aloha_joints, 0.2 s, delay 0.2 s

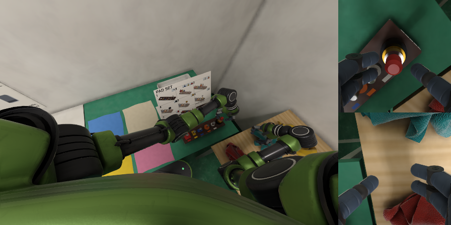R joints 55 7 110 43 -109 110, 375 -518 903, 0 0 -100, -84 -54 0, 40, tips 0 -29 146, 12 28 147, -12 28 146. L joints -48 44 51 36 -75 115, 486 -319 896, 1 -1 -100, -33 -94 0, 40, tips 0 29 146, 12 -27 146, -12 -28 146. Torso joints 628. Base. Head 8 62. Camera 97 6 1615, 46 7 -88, 14 -99 0
[-0.835, 0.772, 0.885, 0.621, -1.316, 2.009, 0.31, 0.000, 0.029, 0.146, 0.012, -0.027, 0.146, -0.012, -0.028, 0.146, 0.958, 0.126, 1.925, 0.744, -1.904, 1.917, 0.32, 0.000, -0.029, 0.146, 0.012, 0.028, 0.147, -0.012, 0.028, 0.146, 0.628, 0.000, 0.000, 0.000, 0.139, 1.081]

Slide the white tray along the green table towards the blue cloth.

[-0.814, 0.608, 1.272, 0.589, -1.481, 2.162, 0.32, 0.000, 0.030, 0.146, 0.012, -0.027, 0.146, -0.012, -0.029, 0.147, 0.957, 0.125, 1.927, 0.744, -1.904, 1.918, 0.32, 0.000, -0.029, 0.146, 0.012, 0.029, 0.147, -0.012, 0.028, 0.146, 0.628, 0.000, 0.000, 0.000, 0.139, 1.080]
